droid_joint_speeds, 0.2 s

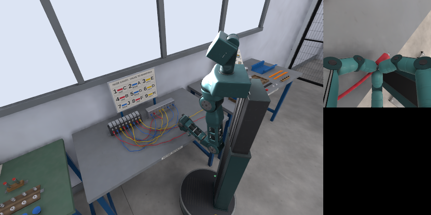R joints 29 -18 134 -22 -88 160, 193 -194 38, -45 -33 -83, -85 45 28, 7, tips 0 -11 137, 10 6 134, -10 6 137. Torso joints 717. Base. Camera 143 743 1030, 23 -75 -62, -97 -23 -8

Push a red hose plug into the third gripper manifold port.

[0.02, 0.06, 0.00, 0.07, 0.00, -0.15, 1.00, 0.000, 0.000, 0.000, 0.000, 0.000, 0.000, 0.000, 0.000, 0.000, 0.000, 0.000, 0.000, 0.00]
